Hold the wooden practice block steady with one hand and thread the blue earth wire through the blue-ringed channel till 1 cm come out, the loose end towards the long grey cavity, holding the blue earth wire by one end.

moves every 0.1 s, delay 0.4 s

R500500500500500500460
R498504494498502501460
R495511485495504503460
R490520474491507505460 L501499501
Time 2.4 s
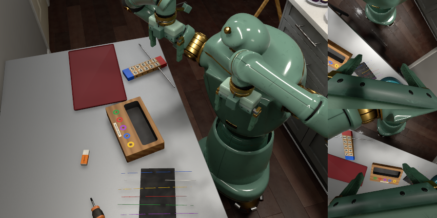C550 R502680465500600500574500433110e472662520 L554695401501600501574500433110e612663366

R485527464488510507465
R483530459487511508500
R483532457487512508500
R484531458488512506500
R484531459490512505500
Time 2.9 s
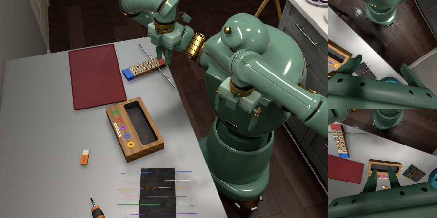C550 R498688455493599489568497427020e468667515 L554695401501600501574500433110e612663366

R484532459491512504500
R484532459492512503500
R485532460494511501500 L500500500
R485532461496511500500
R485533461498512500500
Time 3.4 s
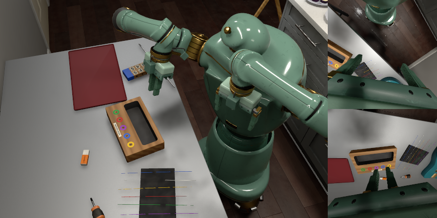C550 R489705433479594475551488415020e463676503 L554695401501600501574500433110e612663366

R485532461500512499500
R485531461502512498500
R484530461503512497500e508518463
R484529461505512496500
R484529460507512496500
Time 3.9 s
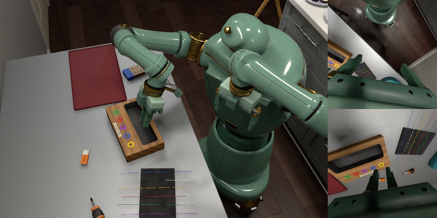C550 R482720414474593474534484407020e462683492 L554695401501600501574500433110e612663366

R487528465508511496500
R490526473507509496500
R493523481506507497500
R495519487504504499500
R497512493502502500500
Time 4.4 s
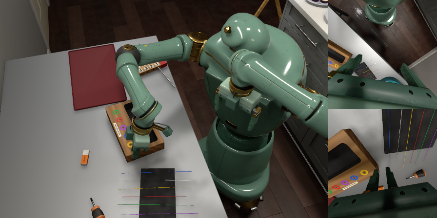C550 R473736394477597490512492401020e467691471 L554695401501600501574500433110e612663366

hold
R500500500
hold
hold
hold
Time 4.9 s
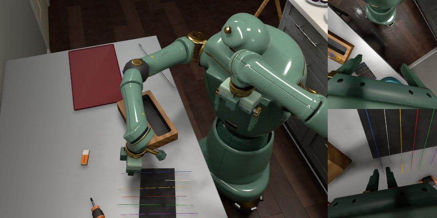C550 R470746386481598500503500400020e475696458 L554695401501600501574500433110e612663366

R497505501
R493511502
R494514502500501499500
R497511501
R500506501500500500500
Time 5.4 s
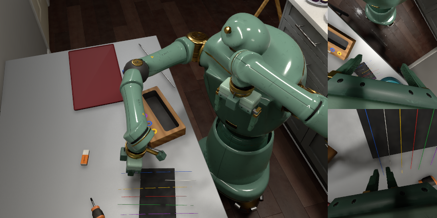C550 R470746386481598499503500400020e475696458 L554695401501600501574500433110e612663366

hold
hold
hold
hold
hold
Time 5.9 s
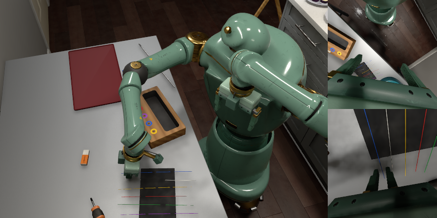C550 R468751386481598500502500400020e474699458 L554695401501600501574500433110e612663366

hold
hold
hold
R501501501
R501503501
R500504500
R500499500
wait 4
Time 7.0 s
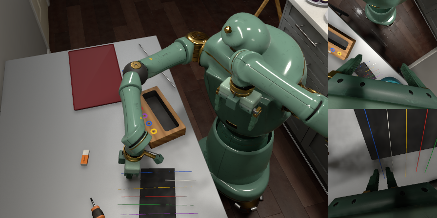C550 R468752386481598499502500400020e474700458 L554695401501600501574500433110e612663366

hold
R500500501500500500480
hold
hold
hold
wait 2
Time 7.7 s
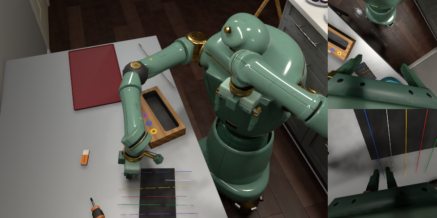C550 R468752386481598500502500400006e474700458 L554695401501600501574500433110e612663366

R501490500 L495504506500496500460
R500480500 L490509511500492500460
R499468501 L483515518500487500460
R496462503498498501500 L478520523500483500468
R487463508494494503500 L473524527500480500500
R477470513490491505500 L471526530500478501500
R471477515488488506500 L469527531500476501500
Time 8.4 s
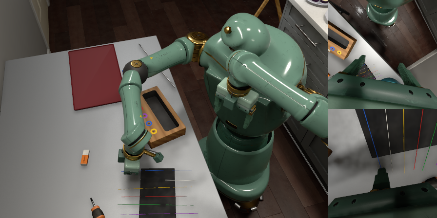C550 R468748386481598500502500400000e474697458 L552697403501600501578500437077e609663366

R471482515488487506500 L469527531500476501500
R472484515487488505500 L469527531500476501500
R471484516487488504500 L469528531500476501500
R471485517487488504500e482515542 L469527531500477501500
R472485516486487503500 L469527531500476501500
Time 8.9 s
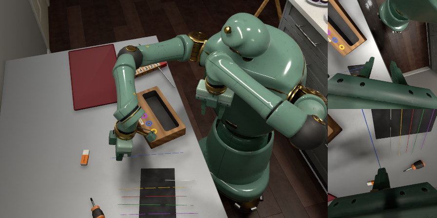C550 R458731392475595482517486402000e466690474 L536711419501600500597499474045e586670371

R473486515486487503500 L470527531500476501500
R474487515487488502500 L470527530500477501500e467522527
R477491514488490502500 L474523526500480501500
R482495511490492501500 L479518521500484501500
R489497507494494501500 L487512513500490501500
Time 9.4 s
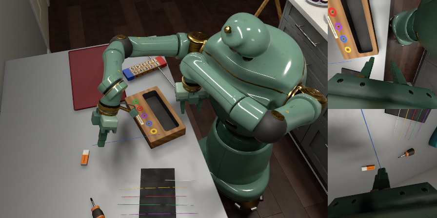C550 R445723399475586457538467413000e458695492 L522724434501600500599499512045e570676381

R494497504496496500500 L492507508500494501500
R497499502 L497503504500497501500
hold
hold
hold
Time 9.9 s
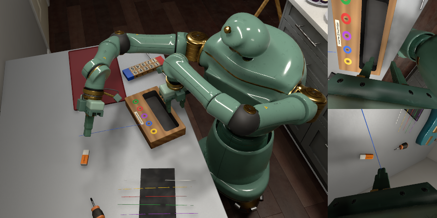C550 R434719406481575437553454429000e455702507 L510736446501600500590499544045e557685393

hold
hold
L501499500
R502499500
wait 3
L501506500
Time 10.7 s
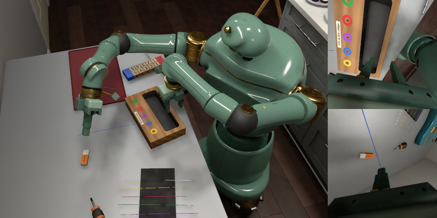C550 R433719406482574436554453430000e455703508 L509736447500600500589500545045e557685393

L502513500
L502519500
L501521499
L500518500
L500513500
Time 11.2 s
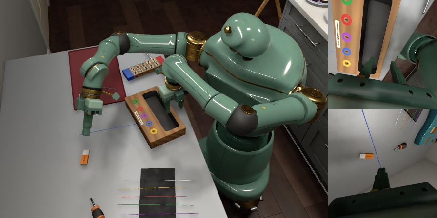C550 R433719406482574436554453430000e455703508 L509738447500600500589500545045e557686393

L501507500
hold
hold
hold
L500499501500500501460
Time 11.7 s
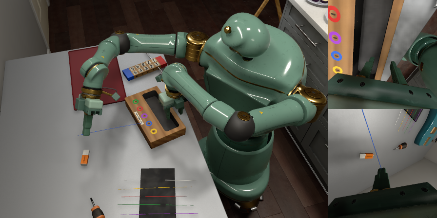C550 R433719406482574436554453430000e455703508 L510747447500600500589500545045e556691392

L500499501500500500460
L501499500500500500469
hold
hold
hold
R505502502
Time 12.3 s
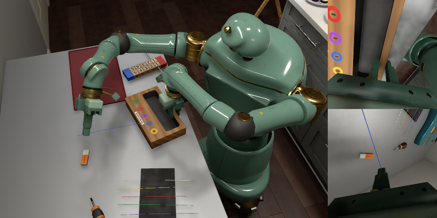C550 R433719406482574436554453430000e455703508 L510747447500600500589500545017e556692391

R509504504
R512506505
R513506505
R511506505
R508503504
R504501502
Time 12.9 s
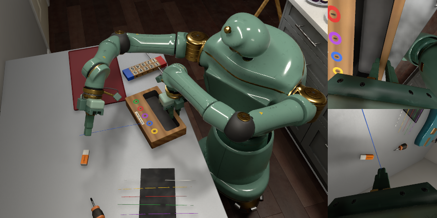C550 R435720406482574436554453430000e455703509 L510747447500600500589500545017e556692391

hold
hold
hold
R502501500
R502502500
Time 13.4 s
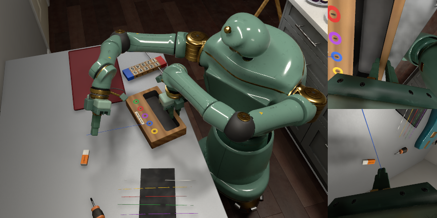C550 R439723408482574436554453430000e455704512 L510747447500600500589500545017e556692391

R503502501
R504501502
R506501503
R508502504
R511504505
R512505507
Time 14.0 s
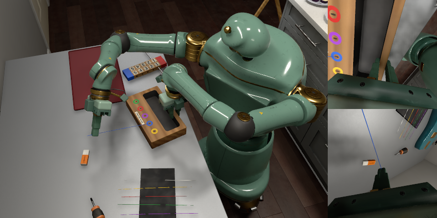C550 R440724408482574436554453430000e455705512 L510747447500600500589500545017e556692391

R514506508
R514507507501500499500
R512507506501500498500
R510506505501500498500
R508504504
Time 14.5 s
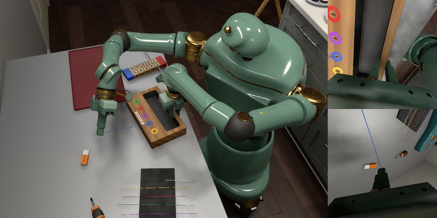C550 R444726411482574436554453430000e455706515 L510747447500600500589500545017e556692391

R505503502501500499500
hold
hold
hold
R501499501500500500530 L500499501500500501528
